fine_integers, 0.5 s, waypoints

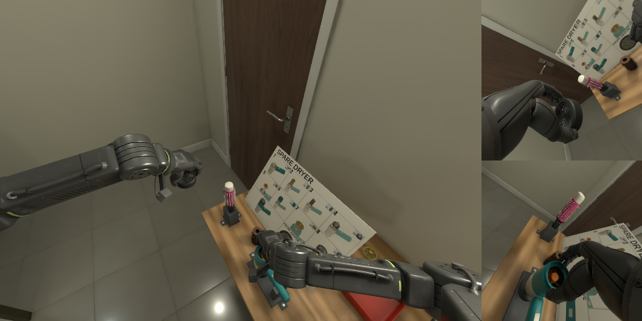R 368 -69 153, 0 0 -100, 98 21 0, 51, tips 13 7 105, 20 71 105, 6 72 106, -8 34 55, -18 32 50. L 501 160 342, 24 23 -94, -69 73 0, 52, tips 13 -7 105, 20 -71 106, 5 -71 105, -8 -36 47, -18 -35 42. Base. Camera 136 1 759, 72 0 -69, 1 -100 0
36841,-6870,15339,-19760,-24389,29,5147,1259,736,10452,2012,7070,10547,571,7216,10580,-839,3382,5544,-1763,3244,4965,50106,16029,34200,-10434,26244,1753,5227,1271,-652,10458,1968,-7134,10552,527,-7144,10539,-847,-3587,4721,-1814,-3515,4234,0,0,0

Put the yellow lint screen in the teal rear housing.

42186,-11526,22976,-19306,-24755,38,3837,1248,1227,10459,1997,6229,10548,521,6333,10489,-840,3335,5590,-1792,3346,4936,50134,16033,34200,-10434,26245,1757,3761,1481,-2660,10253,1895,-6249,10520,528,-6054,10356,-857,-3608,4720,-1782,-3517,4222,-4,-18,2
